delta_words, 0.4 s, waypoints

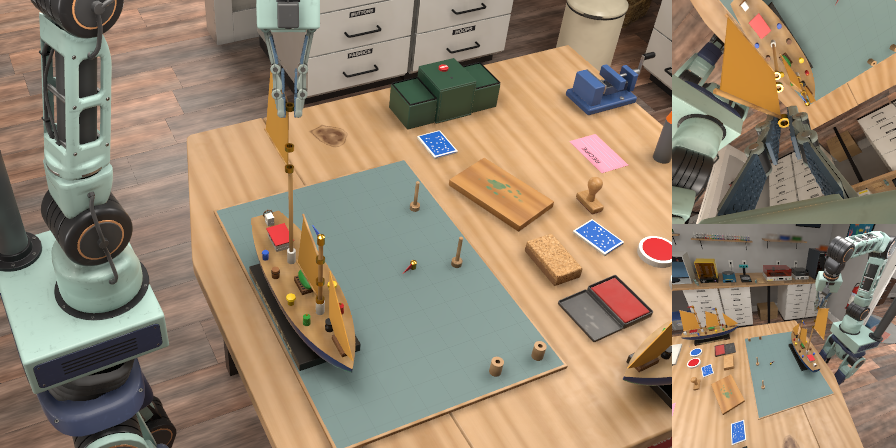R -51 805 1126, 2 94 -34, 100 -1 3, 13. Base. Camera 1254, 2 69 73, 100 -3 0

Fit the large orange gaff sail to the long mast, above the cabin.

R down 7 tipaway 1 ccw 1 tipright 1 close 12
